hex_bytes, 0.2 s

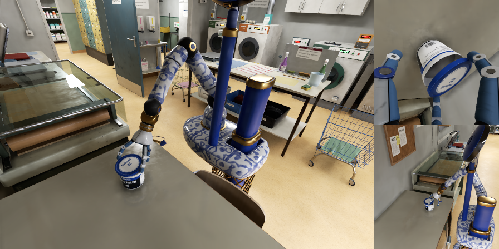R -202 575 564, -27 85 -44, -44 -52 -73, 138, tips 0 -82 147, 65 37 147, -65 37 147. Camera 669, 2 55 84, 100 -4 0

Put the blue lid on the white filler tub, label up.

7FB7D585E80080080021D800800800800800800800800800
